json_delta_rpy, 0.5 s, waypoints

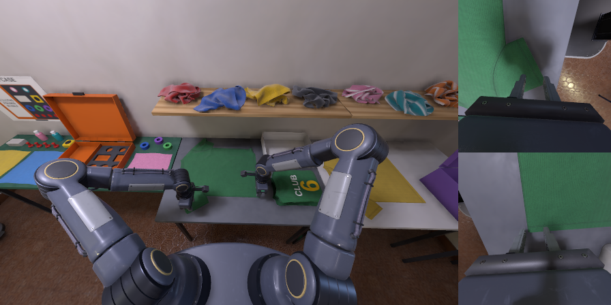R 438 -151 44, 0 0 -100, 100 -3 0, 36. L 363 186 45, -1 0 -100, -100 3 1, 36. Base. Head 0 48. Camera 52 1 774, 67 0 -74, 0 -100 0

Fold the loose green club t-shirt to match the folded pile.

{"right": {"position": {"x": 0.1, "y": 3.5, "z": -28.0}, "rotation": {"roll": 0.0, "pitch": 0.1, "yaw": 0.0}}, "left": {"position": {"x": -3.0, "y": 2.0, "z": -29.4}, "rotation": {"roll": 0.0, "pitch": -0.4, "yaw": 0.0}}, "base": {"forward": 0.2, "left": 0.0, "turn_left": 0.0}, "head": {"pan": 0.1, "tilt": 0.0}}
